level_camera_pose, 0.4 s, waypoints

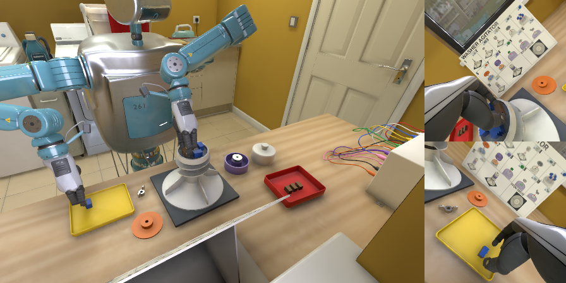R -346 478 414, -5 98 19, 51 19 -84, 17, tips 15 24 124, 15 70 125, 7 43 74. L -60 358 488, 0 100 0, -50 0 87, 9, tips 16 -30 124, 15 -63 125, 7 -44 68. Base. Camera 1328, 2 56 83, 100 -4 0
R413620354495598519551519416017t500500500i500500500m500500500 L485589372500600500450500587009t500500500i500500500m500500500 B500500500

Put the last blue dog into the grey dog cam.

R415624354495598519551519416018i500499500 L485581372500600500451500587000t501485496i502516495m500500496
